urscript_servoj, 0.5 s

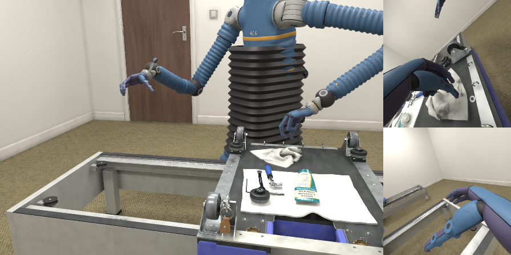R joints 35 17 -27 98 33 -42 63, 841 -1 278, 25 85 -47, 97 -24 9, 116, tips 15 -27 139, 23 111 142, 6 111 142, -11 111 137. L joints -67 61 22 128 -15 -4 60, 297 476 66, 26 -11 -96, -87 41 -28, 20, tips 15 -23 144, 24 -59 142, 6 -59 142, -9 -32 70. Torso joints 233. Camera 1416 1496 517, -49 -83 -27, -86 51 -2
servoj([0.6041, 0.2888, -0.4629, 1.7152, 0.5771, -0.7395, 1.0955]) # right
rq_move(0) # right
set_thumb([0.015, -0.027, 0.139]) # right
set_index([0.023, 0.111, 0.142]) # right
set_middle([0.006, 0.111, 0.142]) # right
set_ring([-0.011, 0.111, 0.137]) # right
servoj([-1.1697, 1.0653, 0.3847, 2.2274, -0.2631, -0.0630, 1.0510]) # left
rq_move(210) # left
set_thumb([0.015, -0.023, 0.144]) # left
set_index([0.024, -0.059, 0.142]) # left
set_middle([0.006, -0.059, 0.142]) # left
set_ring([-0.009, -0.032, 0.070]) # left
set_torso([0.233])

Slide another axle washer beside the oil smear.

servoj([-1.1610, 1.0216, 0.3547, 2.2072, -0.2844, -0.0283, 1.0244]) # left
